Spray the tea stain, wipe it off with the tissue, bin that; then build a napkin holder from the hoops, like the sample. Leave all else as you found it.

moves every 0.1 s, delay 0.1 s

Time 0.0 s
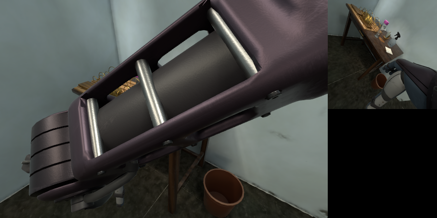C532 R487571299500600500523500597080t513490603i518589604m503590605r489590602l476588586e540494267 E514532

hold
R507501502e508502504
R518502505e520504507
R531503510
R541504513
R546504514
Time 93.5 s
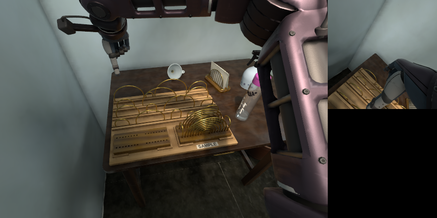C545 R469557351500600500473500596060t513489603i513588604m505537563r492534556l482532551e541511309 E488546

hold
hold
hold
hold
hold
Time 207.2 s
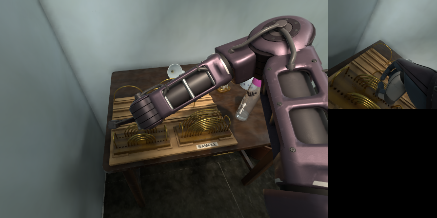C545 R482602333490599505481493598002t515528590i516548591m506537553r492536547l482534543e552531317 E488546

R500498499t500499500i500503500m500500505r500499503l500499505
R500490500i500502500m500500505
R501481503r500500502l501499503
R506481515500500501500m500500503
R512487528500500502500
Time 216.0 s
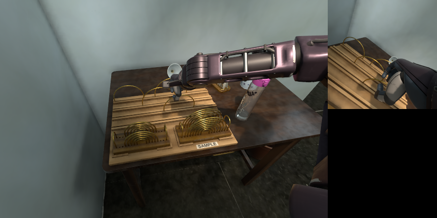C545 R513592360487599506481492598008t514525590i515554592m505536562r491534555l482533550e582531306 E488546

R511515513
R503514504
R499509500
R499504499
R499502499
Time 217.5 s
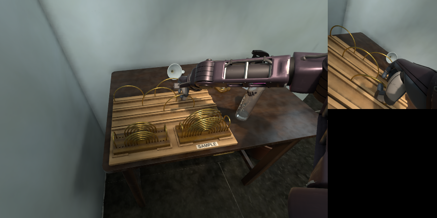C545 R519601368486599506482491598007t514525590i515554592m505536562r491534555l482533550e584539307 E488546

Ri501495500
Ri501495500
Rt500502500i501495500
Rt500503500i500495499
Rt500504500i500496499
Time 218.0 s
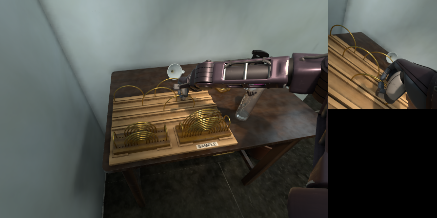C545 R519602368486599506482491598000t514530590i516546592m505536562r491534555l482533550e584540307 E488546

Rt500499500i500499500
Rt501503498i501496498m500501500r500500499
Rt501508495i502491494m500500498r500500497l501501498
R500498499t501512493i502489492m501500497
R499495499t501510494
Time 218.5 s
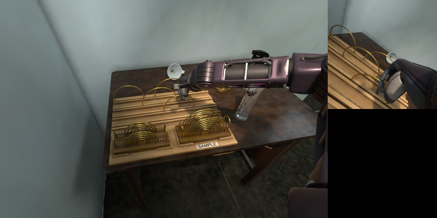C545 R519602368486599506482491598000t515532590i516543591m505536561r492534554l482533549e584540307 E488546

R497485497t502511494i502490494m500500497r500500498l500500498
R493475493m500500497r500500498
R481473482r500500498l500500498e496483498
R468476470m500500497r500500498l500500498e489482502
R461480464e483483505
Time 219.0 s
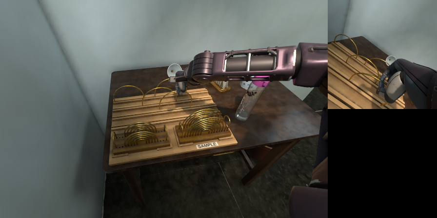C545 R514592363486599507482491598000t515532590i516542591m506536557r492534551l482533546e583535306 E488546

R460481463m500500497r500500498l500501498e480482506
R460481463e476481507
R461481463e472482507
R460481463m500501499r500501499l500501499e469481506
R462485465e467480504
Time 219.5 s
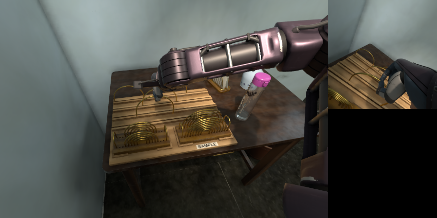C545 R494583344486599507482491598000t515532590i516542591m506536553r492534549l482534544e572526310 E488546

R468502470
R476520477e470499508
R486529487m500501500r500501499e477502507
R494526496e487505506
R499518499e495507505
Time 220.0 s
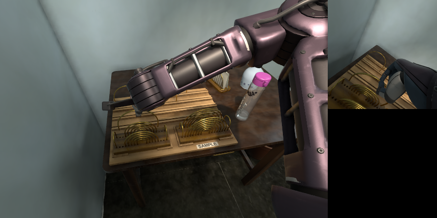C545 R482588333486599507482491598000t515532590i516542591m506538553r492535548l482535543e556521313 E488546

R500510499
R500504499
hold
R499500499
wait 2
R498504500500498497500
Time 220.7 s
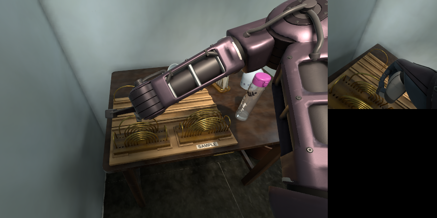C545 R482593333486599506482491598000t515532590i516542591m506538553r492535547l482535543e554524314 E488546

R498507500501497494500
R498508500501498495500
R499506500
R500505500500500499500
R500503499
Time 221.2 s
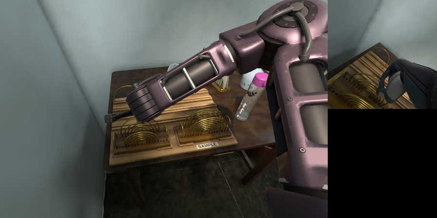C545 R482596333492599507479492597000t515532590i516542591m506538553r492535547l482535543e552525315 E488546

R499503499
R499503499
R499502499
hold
hold
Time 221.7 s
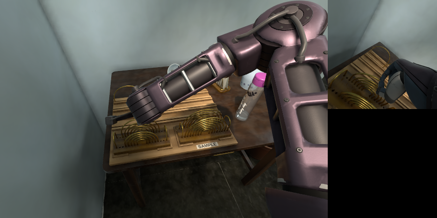C545 R482597333492599507479492597000t515532590i516542591m506538553r492535547l482535543e551526316 E488546

R499502499
R499505499
R499506499
R499504499t501509495i501493495
Rt500503499i500497499
Rt500499500i500501500
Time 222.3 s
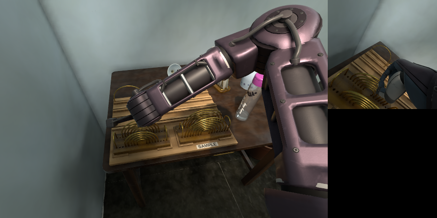C545 R482599333492599507479492597000t515532590i516543591m506538553r492535547l482535543e551528316 E488546

Rt500496500i499503500
Rt500494500i499505500
Rt500492501i498510500m500499504r500500501l501498502
Rt500496501i499507500m500498506r500499505l500499502
Rt500500501m500498506r500500504l500498505
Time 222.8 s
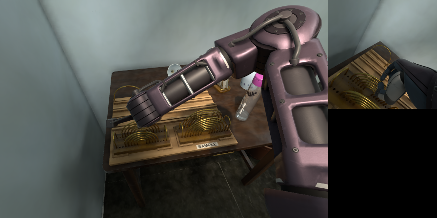C545 R482600333492599507479492597004t515527590i515548592m506538553r492535548l482535543e551528316 E488546

R499498500t500501500i500503500m500500505r500499503l500500503
R498488503t500500499m500500504r500500502
R496478510t500499500l500500501e503486494
R489481527500500501500t500499500r500500502l500500501e497491496
R483491543500501502500e490502502
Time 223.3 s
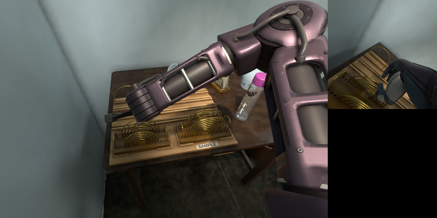C545 R481595335492599507479492597007t514525590i515554592m506536562r492535552l482534548e551525315 E488546

R480497552500501502500r500500502l500500501e485510506
R479498555e480513507
R479498554501500502500e478514506
R478498554501501502500r500499501l501499501e473517506
R479498554501501502500e469521506
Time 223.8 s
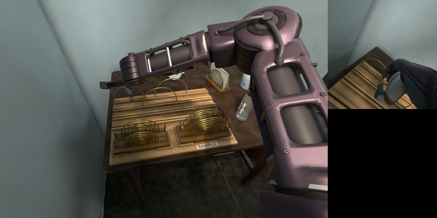C545 R472592360489599506480492598008t514525590i515554592m506536562r492534555l481533549e543529317 E488546

R480500552500501502500l501500501e467525504
R485507538e471525503
R491515521501500501500e480520502
R495515508
R498510502
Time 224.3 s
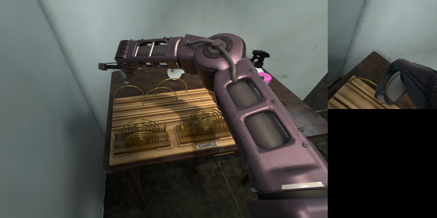C545 R464595382487599505481492598008t514524590i515554592m506536562r492534556l482533550e529540319 E488546

R499505499
R500502499
R500501499
hold
hold
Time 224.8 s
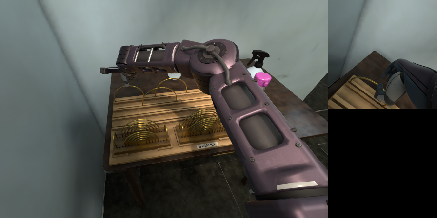C545 R463598383487599506481491598008t514524591i515554592m506536562r492534556l482533550e528542319 E488546

hold
R500504499
R500509500
R500509500
R500505499t500505500i500495500
R500502499
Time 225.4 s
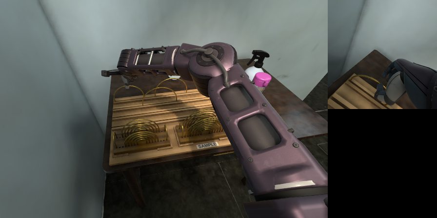C545 R463601383487599506481491598008t514524591i515554592m506536562r492534556l482533550e528543319 E488546

Rt500504500i500495500
Ri501495500
Ri501495500
Rt500502500i501495500
Rt500503500i500495500
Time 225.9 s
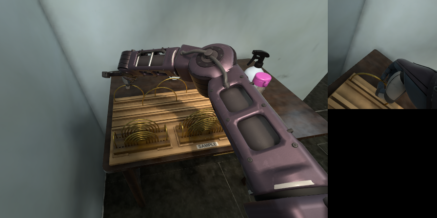C545 R463602383487599506481491598000t514529591i516547592m506536562r492534556l482533550e528544320 E488546

Rt500504500
Rt500500499i500499499
Rt501504497i501496496m500500499r500500499l500500499
Rt501508495i502491494m500500497r500500497l500500498
R500498499t501511494i502490493
R500495499m500500497l500500498
